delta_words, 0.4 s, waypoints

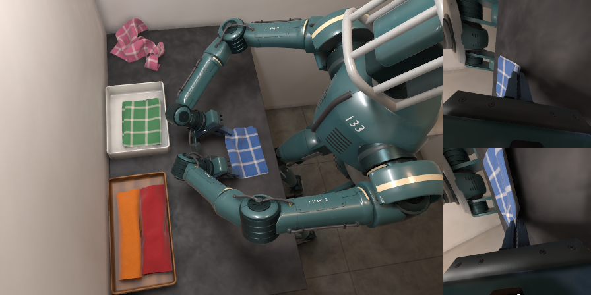R 81 1031 528, 76 65 6, -64 76 -11, 4. L 102 1032 382, 74 66 17, -65 75 -9, 4. Camera 1063, 5 91 42, 100 -6 0

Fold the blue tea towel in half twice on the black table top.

R left 26 down 2 near 4 tipaway 0 close 4 L left 25 down 2 near 4 tipaway 0 open 1
